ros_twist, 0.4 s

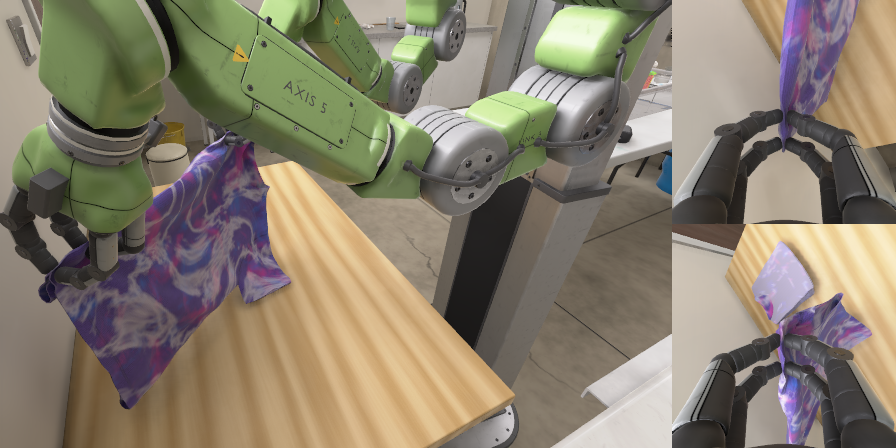R 464 -112 287, 46 -27 -85, -72 44 -53, 0, tips 19 -9 144, 18 7 144, -18 7 144, -18 -9 144. L 643 184 287, 46 -28 -85, -72 44 -53, 0, tips 18 8 145, 18 -8 145, -18 -8 144, -18 8 144. Base. Camera 493 528 518, -27 -78 -57, -95 32 1

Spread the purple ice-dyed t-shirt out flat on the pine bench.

right_twist: {linear: {x: 0.113, y: -0.015, z: 0.059}, angular: {x: -0.10, y: -0.21, z: 0.32}}
right_gripper: {position: 0.000}
right_thumb: {thumb_x: 0.000, thumb_y: 0.000, thumb_z: 0.000}
right_index: {index_x: 0.000, index_y: 0.000, index_z: 0.000}
right_middle: {middle_x: 0.000, middle_y: 0.000, middle_z: 0.000}
right_ring: {ring_x: 0.000, ring_y: 0.000, ring_z: 0.000}
left_twist: {linear: {x: 0.009, y: 0.035, z: 0.058}, angular: {x: -0.11, y: -0.19, z: 0.34}}
left_gripper: {position: 0.000}
left_thumb: {thumb_x: 0.000, thumb_y: 0.000, thumb_z: 0.000}
left_index: {index_x: 0.000, index_y: 0.000, index_z: 0.000}
left_middle: {middle_x: 0.000, middle_y: 0.000, middle_z: 0.000}
left_ring: {ring_x: 0.000, ring_y: 0.000, ring_z: 0.000}
cmd_vel: {linear: {x: 0.000, y: 0.000}, angular: {z: 0.000}}
